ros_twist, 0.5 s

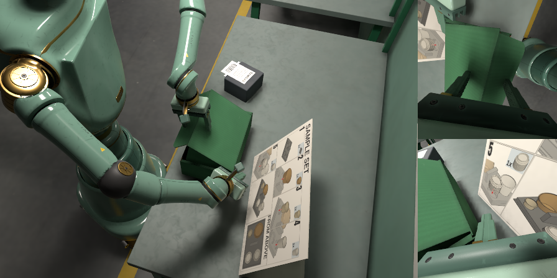R 586 -161 52, 38 67 -64, 87 -50 0, 0. L 420 -57 167, 16 -3 -99, -98 14 -16, 74. Base. Camera 599 -761 1155, -11 55 -83, 99 17 -2

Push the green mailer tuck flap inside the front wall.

right_twist: {linear: {x: 0.000, y: 0.000, z: 0.000}, angular: {x: 0.00, y: 0.00, z: 0.00}}
right_gripper: {position: 0.000}
left_twist: {linear: {x: 0.040, y: -0.007, z: -0.014}, angular: {x: -0.04, y: -0.32, z: 0.00}}
left_gripper: {position: 0.053}
cmd_vel: {linear: {x: 0.000, y: 0.000}, angular: {z: 0.000}}
